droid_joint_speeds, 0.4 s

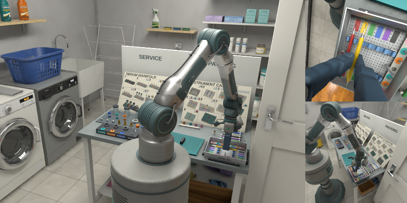R joints 4 40 116 -11 34 66, 471 -61 53, -17 -10 -98, 85 49 -19, 7. Torso joints 267. Base. Camera -596 -723 786, 59 71 -37, 77 -63 2

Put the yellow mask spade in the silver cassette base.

[0.03, 0.11, 0.01, 0.00, -0.11, 0.00, 0.93, 0.000, 0.000, 0.000, 0.000]
